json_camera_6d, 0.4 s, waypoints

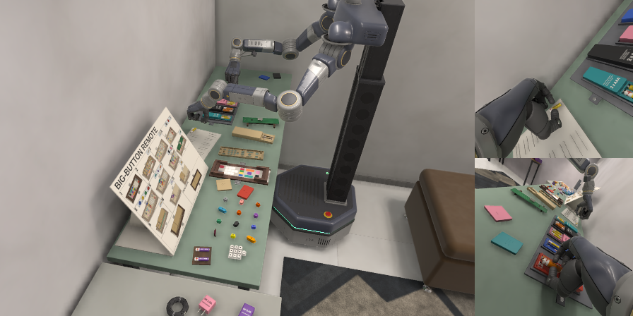R -10 -388 1873, -1 89 46, -18 45 -87, 2, tips 18 34 106, 19 58 108, 6 45 64, -10 42 57, -22 41 52. L -174 -163 1554, -4 76 65, 85 36 -38, 4, tips 17 -33 106, 18 -61 108, 7 -43 74, -10 -40 66, -22 -39 59. Base. Camera 915, 3 -77 -63
{"right": {"position": [-0.010, -0.388, 1.873], "rotation": [0.983, 0.090, -0.159, -0.182, 0.450, -0.874], "gripper": 0.002, "thumb": [0.018, 0.034, 0.106], "index": [0.019, 0.058, 0.108], "middle": [0.006, 0.045, 0.064], "ring": [-0.010, 0.042, 0.057], "little": [-0.022, 0.041, 0.052]}, "left": {"position": [-0.174, -0.163, 1.554], "rotation": [0.519, -0.537, 0.665, 0.854, 0.359, -0.377], "gripper": 0.004, "thumb": [0.017, -0.033, 0.106], "index": [0.018, -0.061, 0.108], "middle": [0.007, -0.043, 0.074], "ring": [-0.010, -0.040, 0.066], "little": [-0.022, -0.039, 0.059]}, "base": [0.000, 0.000, 0.000]}

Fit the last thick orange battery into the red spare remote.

{"right": {"position": [-0.010, -0.388, 1.873], "rotation": [0.983, 0.089, -0.160, -0.182, 0.450, -0.874], "gripper": 0.000, "thumb": [0.018, 0.038, 0.104], "index": [0.019, 0.054, 0.106], "middle": [0.006, 0.045, 0.064], "ring": [-0.011, 0.042, 0.057], "little": [-0.021, 0.041, 0.052]}, "left": {"position": [-0.206, -0.141, 1.563], "rotation": [0.512, -0.532, 0.674, 0.857, 0.364, -0.365], "gripper": 0.004, "thumb": [0.017, -0.034, 0.106], "index": [0.018, -0.060, 0.108], "middle": [0.007, -0.043, 0.074], "ring": [-0.010, -0.040, 0.066], "little": [-0.021, -0.039, 0.058]}, "base": [0.000, 0.000, 0.000]}
